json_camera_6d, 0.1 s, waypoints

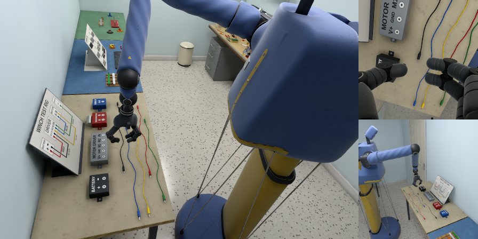R -282 106 1107, -24 76 61, 86 -12 49, 31, tips 0 -30 158, 15 23 160, -15 23 160. Base. Camera 1017, 13 -76 -64
{"arm": {"position": [-0.282, 0.106, 1.107], "rotation": [-0.445, -0.640, 0.627, 0.864, -0.121, 0.489], "gripper": 0.031, "thumb": [0.000, -0.030, 0.158], "index": [0.015, 0.023, 0.160], "middle": [-0.015, 0.023, 0.160]}, "base": [0.000, 0.000, 0.000]}

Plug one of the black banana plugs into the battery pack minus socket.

{"arm": {"position": [-0.296, 0.203, 1.162], "rotation": [-0.284, -0.594, 0.752, 0.951, -0.074, 0.300], "gripper": 0.024, "thumb": [0.000, -0.024, 0.158], "index": [0.015, 0.023, 0.160], "middle": [-0.015, 0.023, 0.160]}, "base": [0.000, 0.000, 0.000]}
